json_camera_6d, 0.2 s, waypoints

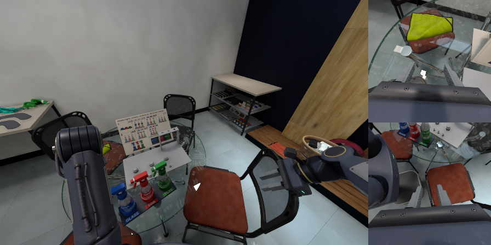R 304 228 466, -55 55 63, 34 -54 77, 35. L -540 266 767, -42 31 85, 78 -36 52, 70. Base. Camera 759, 0 -82 -57
{"right": {"position": [0.304, 0.228, 0.466], "rotation": [-0.763, -0.637, -0.113, 0.340, -0.543, 0.767], "gripper": 0.035}, "left": {"position": [-0.540, 0.266, 0.767], "rotation": [-0.468, -0.879, 0.089, 0.776, -0.361, 0.518], "gripper": 0.070}, "base": [0.000, 0.000, 0.000]}

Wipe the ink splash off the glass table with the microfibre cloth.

{"right": {"position": [0.304, 0.228, 0.466], "rotation": [-0.763, -0.637, -0.113, 0.340, -0.543, 0.768], "gripper": 0.035}, "left": {"position": [-0.549, 0.272, 0.758], "rotation": [-0.477, -0.875, 0.084, 0.766, -0.368, 0.528], "gripper": 0.070}, "base": [0.001, 0.000, -0.014]}
